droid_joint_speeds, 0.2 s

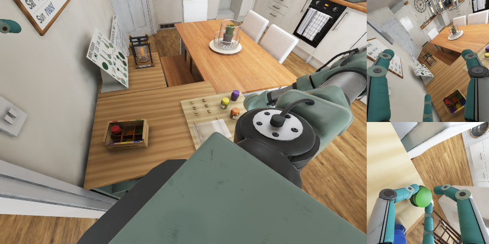R joints 76 106 -131 114 61 -87 -122, 55 -689 81, -30 -58 -76, -94 6 32, 39, tips 0 -29 146, 19 11 144, -25 17 146. L joints 161 21 -125 124 28 -18 -139, 430 -95 659, 58 -77 -25, -81 -59 -6, 142, tips 0 82 147, 71 -41 147, -71 -41 147. Torso joints 489. Base. Head -47 54. Camera 73 -57 685, 40 -43 -81, -73 -68 0

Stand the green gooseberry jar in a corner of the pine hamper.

[-0.24, 0.22, 0.49, 0.22, 0.19, -0.21, -0.14, 0.83, 0.000, 0.000, 0.000, 0.000, 0.000, 0.000, 0.000, 0.000, 0.000, 0.00, 0.01, 0.01, -0.01, 0.05, 0.01, -0.06, 0.00, 0.000, 0.000, 0.000, 0.000, 0.000, 0.000, 0.000, 0.000, 0.000, -0.005, 0.000, 0.000, 0.00, 0.00, 0.00]
